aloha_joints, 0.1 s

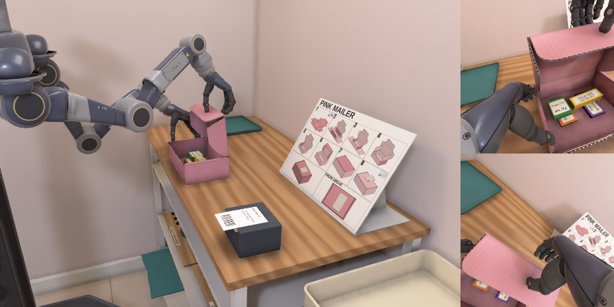R joints -26 76 -1 46 -11 -96 22, 635 44 1076, -16 0 -99, 99 2 -16, 47, tips 15 15 124, 21 77 125, 4 78 125, -13 78 121, -27 80 109. L joints 29 30 -23 95 34 -82 17, 555 184 939, 2 -47 -88, -100 -8 2, 88, tips 20 5 125, 23 -98 126, 4 -98 126, -12 -99 122, -28 -99 105. Torso joints 591. Base. Camera 241 -1146 1419, 33 87 -38, 94 -35 0
[0.513, 0.517, -0.403, 1.658, 0.593, -1.435, 0.296, 0.92, 0.020, 0.005, 0.125, 0.023, -0.098, 0.126, 0.004, -0.098, 0.126, -0.012, -0.099, 0.122, -0.028, -0.099, 0.105, -0.455, 1.333, -0.012, 0.802, -0.188, -1.684, 0.377, 0.49, 0.015, 0.015, 0.124, 0.021, 0.077, 0.125, 0.004, 0.078, 0.125, -0.013, 0.078, 0.121, -0.027, 0.080, 0.109, 0.591, 0.000, 0.000, 0.000]

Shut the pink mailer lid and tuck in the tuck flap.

[0.508, 0.494, -0.412, 1.651, 0.577, -1.413, 0.289, 0.76, 0.016, -0.002, 0.126, 0.021, -0.095, 0.126, 0.004, -0.097, 0.126, -0.012, -0.099, 0.122, -0.028, -0.099, 0.105, -0.476, 1.158, -0.053, 1.099, -0.230, -1.697, 0.395, 0.48, 0.016, 0.016, 0.124, 0.021, 0.077, 0.125, 0.004, 0.077, 0.125, -0.013, 0.079, 0.121, -0.027, 0.080, 0.109, 0.590, 0.000, 0.000, 0.000]
